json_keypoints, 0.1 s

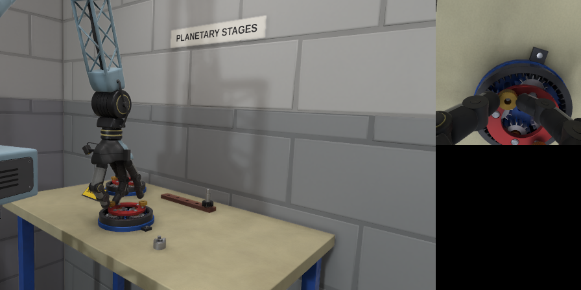R 542 8 71, 1 0 -100, 99 -11 1, 18, tips 0 -22 175, 30 95 176, 0 19 178, -30 95 176. Base. Camera -239 -569 348, 94 31 -11, 32 -95 5
{"arm": {"points": [540.4, 7.8, 190.8, 522.6, 10.2, 70.6, 560.7, 5.9, 71.0], "thumb": [0.0, -22.4, 175.3], "index": [30.3, 95.1, 176.0], "middle": [0.0, 19.2, 177.6], "ring": [-30.3, 94.8, 176.1]}, "base": [0.0, 0.0, 0.000]}

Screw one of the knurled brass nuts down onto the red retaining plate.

{"arm": {"points": [540.4, 7.9, 190.5, 530.8, 12.2, 70.4, 551.9, 2.3, 70.6], "thumb": [0.0, -19.4, 174.3], "index": [30.3, 95.9, 175.8], "middle": [0.0, 14.3, 176.1], "ring": [-30.3, 94.6, 176.2]}}
